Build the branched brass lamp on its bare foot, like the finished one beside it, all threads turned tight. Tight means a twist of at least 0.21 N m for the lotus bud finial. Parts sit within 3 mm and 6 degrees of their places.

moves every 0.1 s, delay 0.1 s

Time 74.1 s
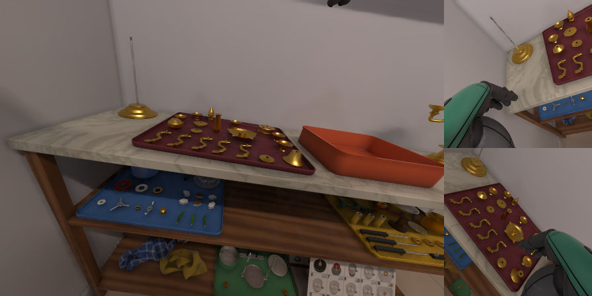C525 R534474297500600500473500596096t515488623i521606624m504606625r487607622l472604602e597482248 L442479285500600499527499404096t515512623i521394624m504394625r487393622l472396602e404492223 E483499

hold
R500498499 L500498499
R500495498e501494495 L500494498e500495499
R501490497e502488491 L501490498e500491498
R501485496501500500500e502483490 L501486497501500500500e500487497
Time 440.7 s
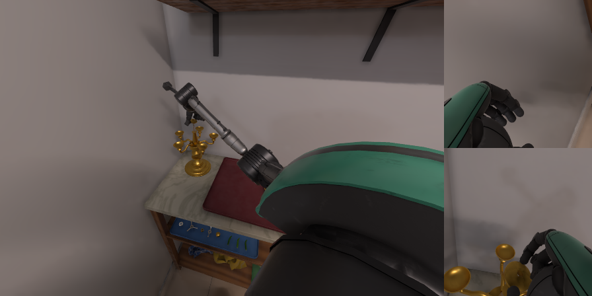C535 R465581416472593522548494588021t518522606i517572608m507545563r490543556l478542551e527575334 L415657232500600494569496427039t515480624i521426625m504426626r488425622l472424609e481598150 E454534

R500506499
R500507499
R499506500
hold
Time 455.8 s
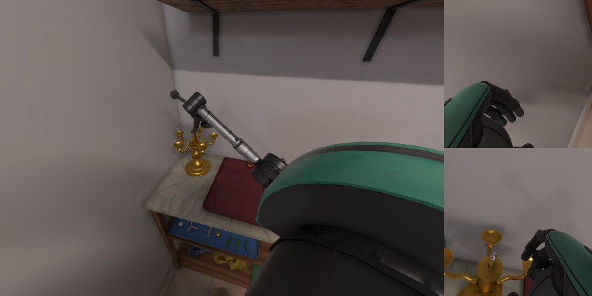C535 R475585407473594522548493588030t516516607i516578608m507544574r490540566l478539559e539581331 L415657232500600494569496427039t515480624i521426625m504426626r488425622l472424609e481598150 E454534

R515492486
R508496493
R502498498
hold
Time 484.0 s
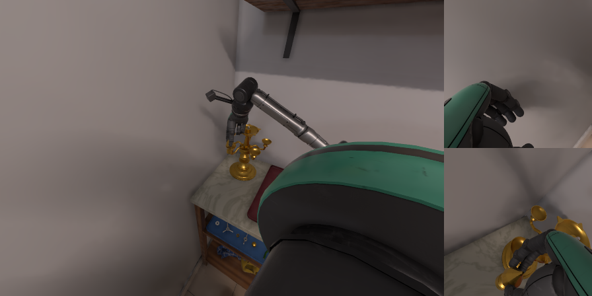C535 R510583377491597476500525597022t515529624i524566625m506566625r490542556l478541551e582565324 L415658232500600494569495427039t515480624i521426625m504426626r488425622l472424609e483598149 E454534

hold
hold
hold
hold
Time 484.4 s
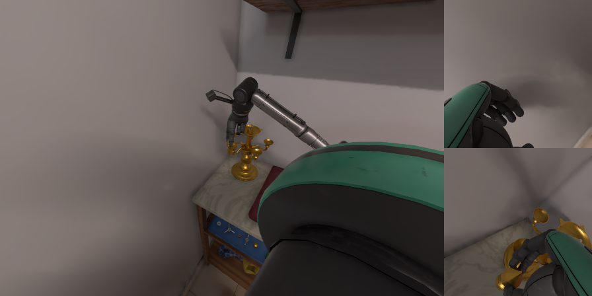C535 R509582377491597476500524597022t516529624i524566625m507566625r490543556l478541551e579565324 L414657232500600494569496427039t515480624i521426625m504426626r488425622l472424609e480599150 E454534

hold
hold
hold
hold
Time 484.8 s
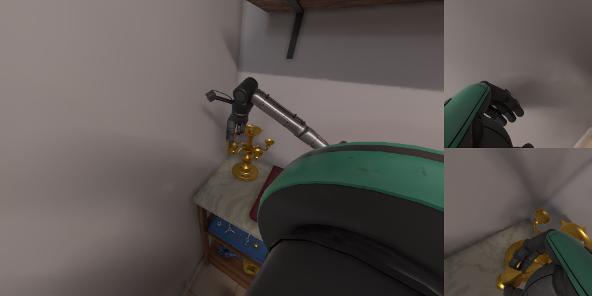C535 R510582377491597476500524597022t516529624i524566625m507566625r490543556l478541551e581565324 L415658232500600494569496427039t515480624i521426625m504426626r488425622l472424609e482598150 E454534

hold
R502496507498495501500
R505492516496490501500t501515496
R509488525494485501500
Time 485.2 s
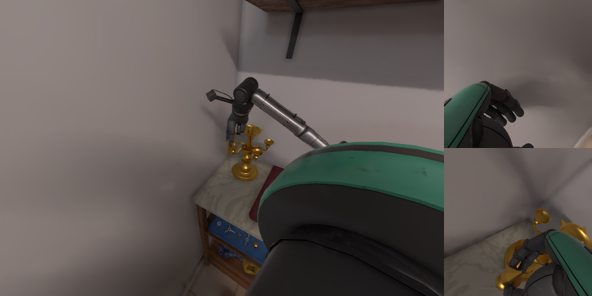C535 R510582378491596474498525597022t516529624i524566625m507566625r490543556l478541551e580565324 L415657232500600494569496427039t515480624i521426625m504426626r488425622l472424609e481598150 E454534

R511487530493482502500
R512486531494482503500
R512487529495484503500
R513487529495484502500
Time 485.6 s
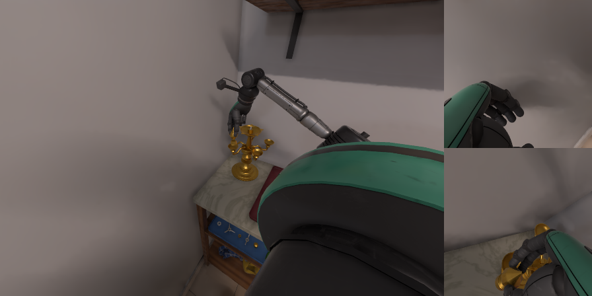C535 R514577389496593464474534590023t516529624i524566625m507566625r490543556l478541551e578555329 L415657232500600494569496427039t515480624i521426625m504426626r488425622l472424609e481598150 E454534

R516485531498480502500
R520483534501475502500
R525485531505474501500
R527487526508475501500
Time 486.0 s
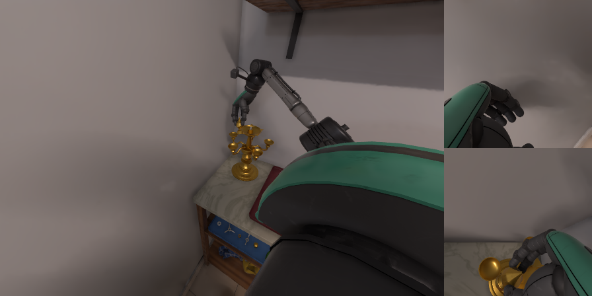C535 R522572403505591460447536577023t516529624i524566625m507566625r490543556l478541551e567553336 L415657232500600494569496427039t515480624i521426625m504426626r488425622l472424609e481598150 E454534

R525489521509479501500
R522490516508483501500
R517493512507487501500
R511495509505491501500
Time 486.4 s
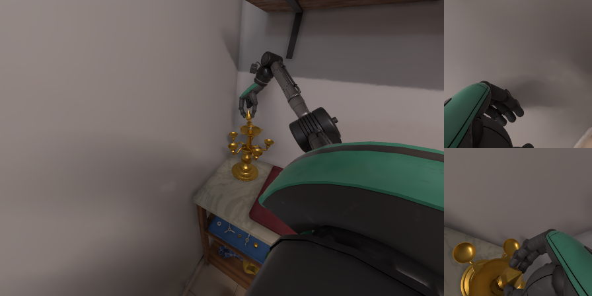C535 R532567413513595473425528560023t516529624i524566625m507566625r490543556l478541551e561548339 L415657232500600494569496427039t515480624i521426625m504426626r488425622l472424609e481598150 E454534

R506497505503495500500
hold
hold
hold
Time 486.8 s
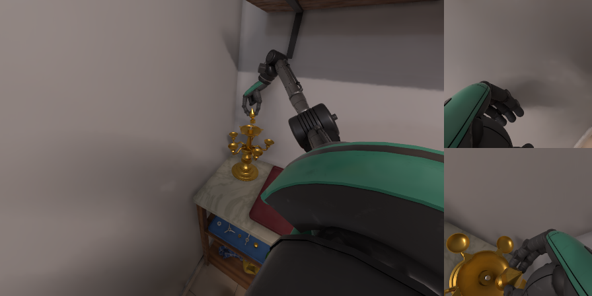C535 R535567415515597479420524554023t516529624i524566625m507566625r490543556l478541551e560546339 L415657232500600494569496427039t515480624i521426625m504426626r488425622l472424609e481598150 E454534

hold
R500500496502500503500
R500501491504500506500
R501501487505500508500
R500500486506500509500
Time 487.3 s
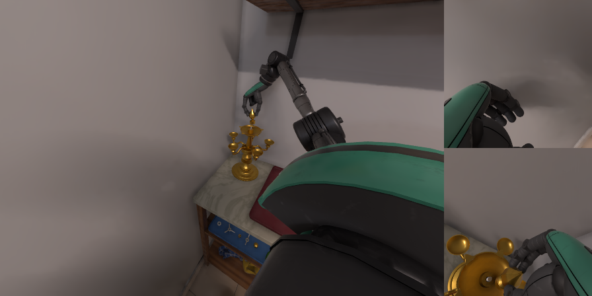C535 R535567414511598482419519555023t516528624i524566625m507566625r490543556l478541551e565549337 L415658232500600494569496427039t515480624i521426625m504426626r488425622l472424609e482598150 E454534

R499500488505500508500
R498499490503500506500
R498500494
R499503498e505500496
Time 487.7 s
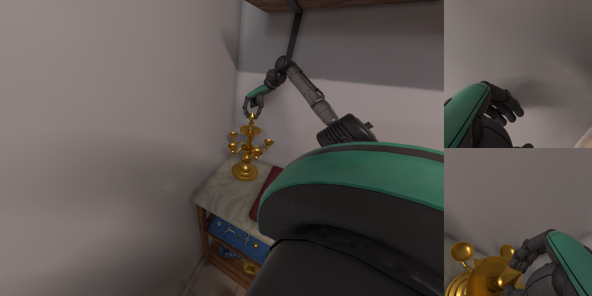C535 R535568410501599488418508556023t516528624i524566625m507566625r490543556l478541551e578550330 L415657232500600494569496427039t515480624i521426625m504426626r488425622l472424609e481598150 E454534

R499505500
R500505500
R500506499
R500507499
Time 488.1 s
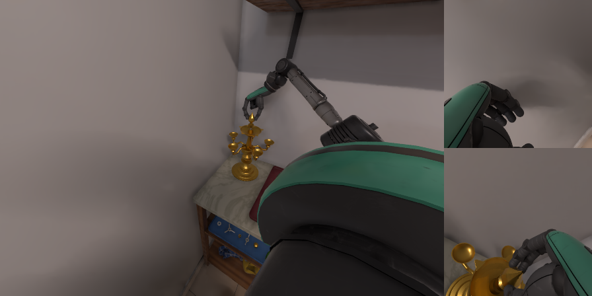C535 R535569409499599489418506556023t516528624i524566625m507566625r490543556l478541551e579550329 L415657232500600494569496427039t515480624i521426625m504426626r488425622l472424609e481598150 E454534

R500504500
hold
hold
R499503500500516500500e504514494
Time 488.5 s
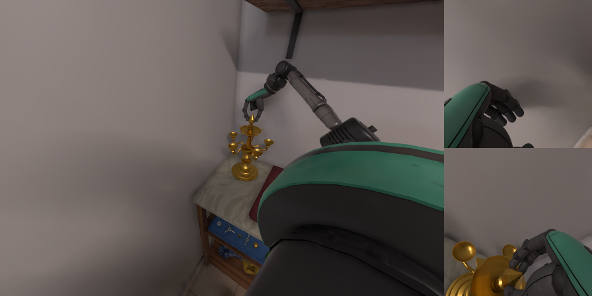C535 R535571409499599489418506556023t515528624i524565625m507565624r490543556l478541551e579551329 L415657232500600494569496427039t515480624i521426625m504426626r488425622l472424609e481598150 E454534

R499503499500533500500
R500502499500545500500t503517495i499494498m499493498
R500502499500551500500
R500502499500554500500
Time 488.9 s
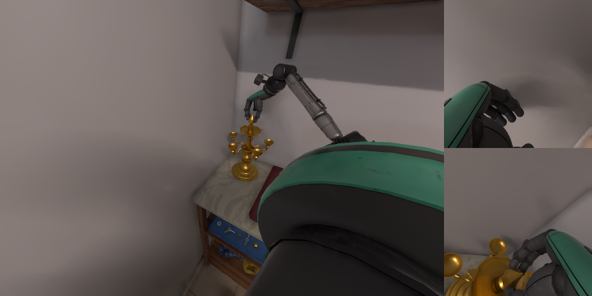C535 R535571409494599490454506589022t513528624i524565625m506566625r490543556l478541551e581559326 L415657232500600494569496427039t515480624i521426625m504426626r488425622l472424609e481599150 E454534

R499502499500555500500
R499502498500554500500
R498502498500552500500
R498503499500543500500e501456509
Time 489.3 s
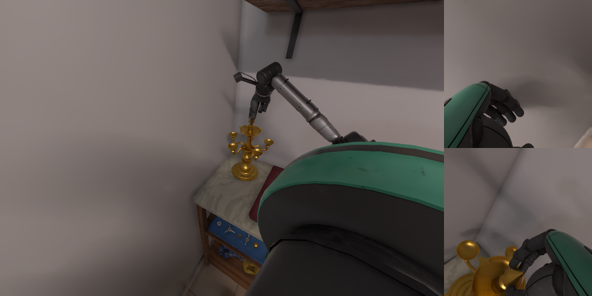C535 R535571409489599498530506595022t513529624i524565625m506566625r490543556l478541551e582559325 L415657232500600494569496427039t515480624i521426625m504426626r488425622l472424609e481598150 E454534

R500503499500532500500t506515496i499491498m500491497
R501503499499527500500e499416500 Le500500499
R502503499499527500500e488416499
R500503499499535500500e467432506
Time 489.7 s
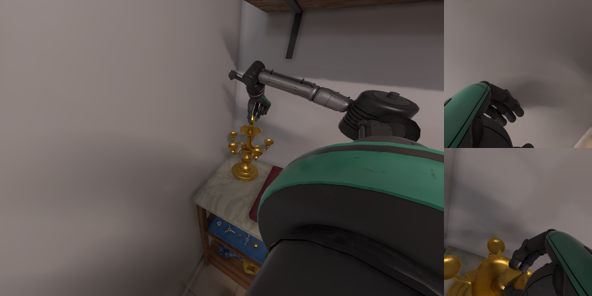C535 R535571409489599503571505571022t516528624i524565625m506565625r490543556l478541551e583534328 L415658232500600494569496427039t515480624i521426625m504426626r488425622l472424609e481598150 E454534

R500503500499545500500
R499503500499552500500t501516495m500493497
R498503500500554500500
R498503500500550500500
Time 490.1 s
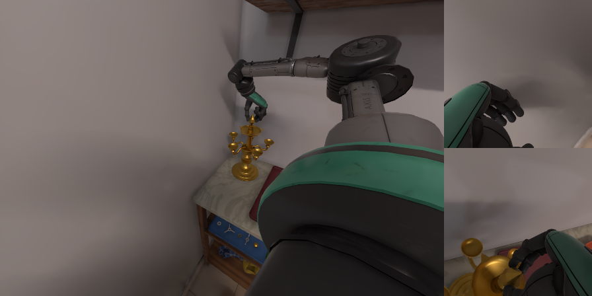C535 R535571409493599509599506512022t516528624i525565625m506565625r490543556l478541551e566513332 L415657232500600494569496427039t515480624i521426625m504426626r488425622l472424609e481598150 E454534

R499503500500544500500
R499502500500530500500
R499502500499514500500
hold
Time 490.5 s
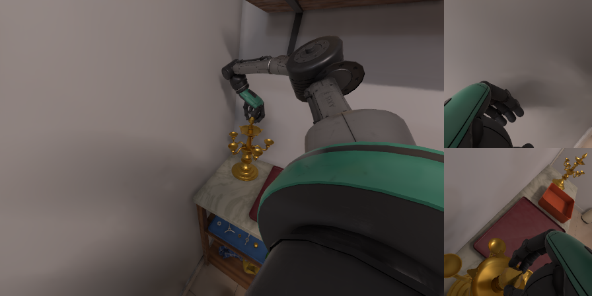C535 R534571408499599511591505460022t516528624i525566625m506565625r490543556l478541551e548514337 L415657232500600494569496427039t515480624i521426625m504426626r488425622l472424609e481598150 E454534

hold
R500503500t501514497i498492498m500493498
Rt500506499i499496499m500497499
Rt500499500i500501500m500501500
hold
Rt500498500i500501500m500502500
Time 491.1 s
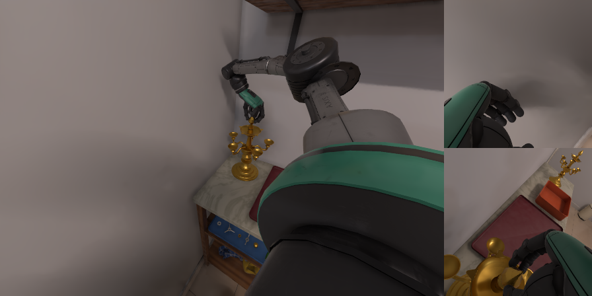C535 R534571408499599511591505459023t516528624i525566625m506565625r490543556l478541551e547514338 L415657232500600494569496427039t515480624i521426625m504426626r488425622l472424609e481598150 E454534

Rt500498500i500501500m500502500
Rt500496500i500503500m500504500
Rt499492500i499509499m500510500r500499502l500500503
Rm500507500r500498506l500499503
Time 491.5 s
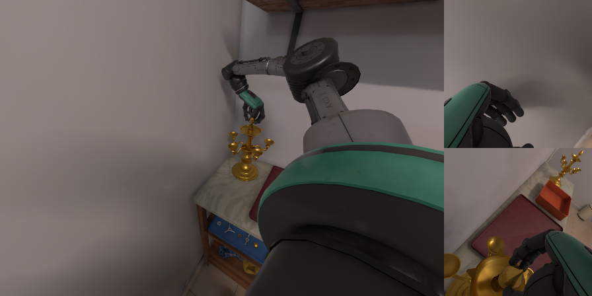C535 R534572408499599510591505459030t516525624i525570626m506569625r490543556l478541551e547514338 L415657232500600494569496427039t515480624i521426625m504426626r488425622l472424609e481598150 E454534

R501499500501500500500i499504500r500499505l501498506
R501499500501499501500
R504500500502489510500r500500502l500500503
R508501499505475523500r500500502l500500502
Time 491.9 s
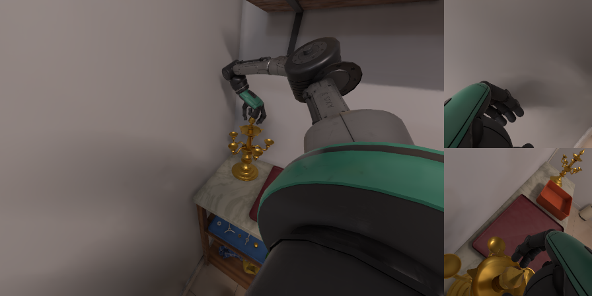C535 R534572408498599511591506459044t515518624i524577625m506576625r490541562l479539557e548514337 L415657232500600494569496427039t515480624i521426625m504426626r488425622l472424609e481598150 E454534

R507501499505462526500r500500502
R503501500501451515500r500500502
R500500503500444504500l501500501
R497500505500442500500
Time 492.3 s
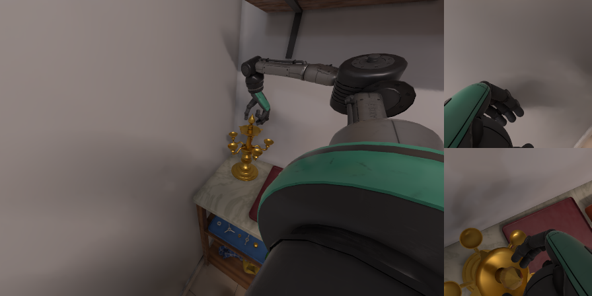C535 R535572408465594505593534510044t515518624i524576625m506576625r490541564l478539559e572520331 L414657232500600494569496427039t515480624i521426625m504426626r488425622l472424609e480598150 E454534

R496500505500443499500r500499501
R497500504500443499500
R499500503500442500500
R499500502500442500500
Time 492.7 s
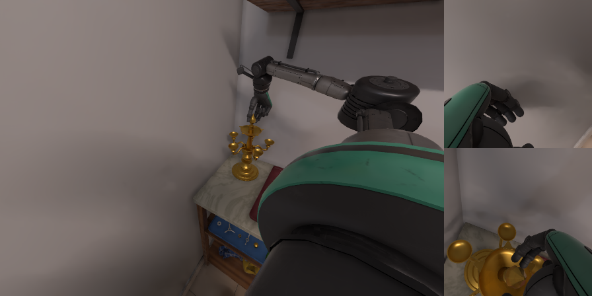C535 R535572409473594477555534576044t515518624i524576625m506576625r490540566l479539559e580528328 L415657232500600494569496427039t515480624i521426625m504426626r488425622l472424609e482598150 E454534

R497500501500443500500
R496500501500442499500
R496500500500442499500
R496499500500442500500
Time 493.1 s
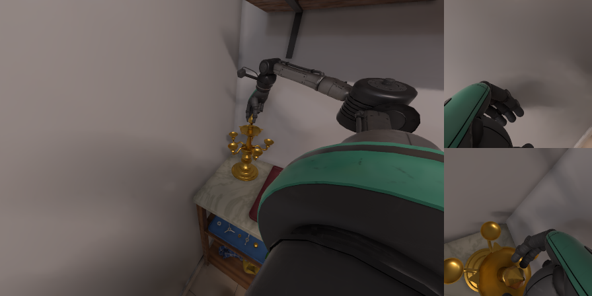C535 R535572409500593464479535591044t515518624i524576625m506576625r490540566l479539559e579528329 L415657232500600494569496427039t515480624i521426625m504426626r488425622l472424609e481598150 E454534

R496499499500442501500
R497500498500442500500
R497500497500442500500
R498500497500442500500
